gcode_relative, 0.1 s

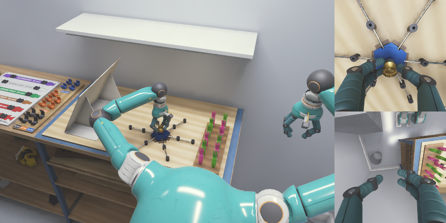R 358 -272 330, 16 1 -99, 0 100 1, 31, tips 0 -25 145, 12 24 147, -12 23 147. L 477 313 64, 0 0 -100, -90 43 0, 23, tips 0 22 145, 12 -20 147, -12 -18 146. Base. Camera -486 -124 975, 74 30 -60, 38 -92 0

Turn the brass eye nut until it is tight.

T1 G91 G1 X0.0 Y0.0 Z0.0 A0.0 B0.0 C0.0 S30.9
T2 G91 G1 X-0.1 Y-0.1 Z-0.3 A0.0 B0.1 C10.6 S26.2
